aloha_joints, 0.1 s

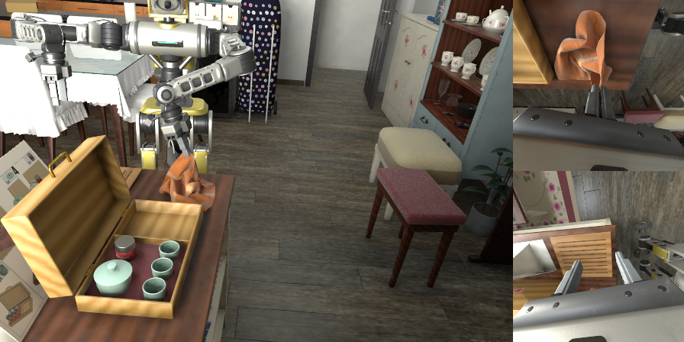R joints 114 82 -105 124 -86 91 -48, 354 -334 271, 10 0 -99, -99 0 -10, 61. L joints 91 14 -107 81 -96 90 139, 481 95 147, 4 32 -95, -95 32 6, 2. Torso joints 475. Base. Camera 1645 204 726, -87 10 -48, 8 100 6
[1.581, 0.241, -1.868, 1.413, -1.679, 1.562, 2.424, 0.02, 1.988, 1.427, -1.830, 2.172, -1.504, 1.588, -0.831, 0.55, 0.475, 0.000, 0.000, 0.000]

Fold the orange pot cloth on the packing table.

[1.631, 0.357, -1.778, 1.434, -1.579, 1.566, 2.267, 0.00, 1.988, 1.427, -1.830, 2.172, -1.505, 1.589, -0.831, 0.55, 0.475, 0.000, 0.000, 0.000]
